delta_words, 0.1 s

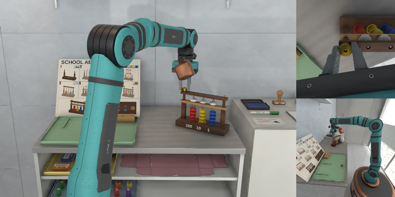R 165 419 1437, 0 100 0, 95 0 -31, 25. Camera 599, 0 31 95, 100 0 0

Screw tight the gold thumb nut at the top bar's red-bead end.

R up 1 ccw 14 open 15
